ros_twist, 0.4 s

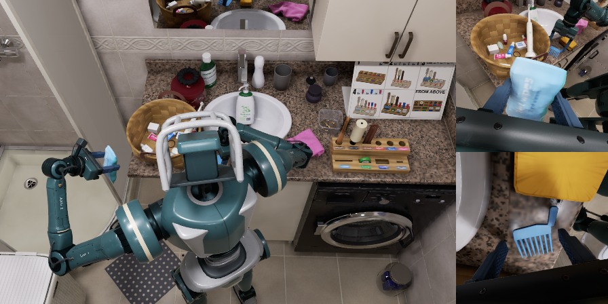R 339 -197 910, 3 21 -98, -99 16 1, 84. L 397 200 1131, 14 -77 -63, -98 -18 0, 61. Base. Camera -460 182 2327, 48 -25 -84, -49 -87 -2

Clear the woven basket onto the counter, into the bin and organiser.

right_twist: {linear: {x: 0.001, y: 0.002, z: -0.010}, angular: {x: 0.00, y: 0.00, z: -0.01}}
right_gripper: {position: 0.084}
left_twist: {linear: {x: 0.000, y: 0.000, z: 0.000}, angular: {x: 0.00, y: 0.00, z: 0.00}}
left_gripper: {position: 0.059}
cmd_vel: {linear: {x: 0.000, y: 0.000}, angular: {z: 0.000}}
